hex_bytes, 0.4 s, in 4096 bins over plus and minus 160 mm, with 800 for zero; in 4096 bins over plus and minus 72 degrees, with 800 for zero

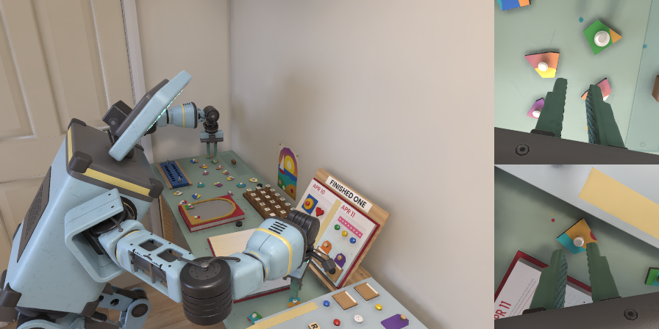R 141 716 722, 0 100 0, -43 0 -90, 21. L -171 699 1615, -1 100 -1, 98 1 20, 21. Base. Camera 769, 0 42 91, 100 -1 0

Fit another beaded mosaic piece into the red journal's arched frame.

800800800800800800CE9A108A98E98007FE7AFCF6800800800
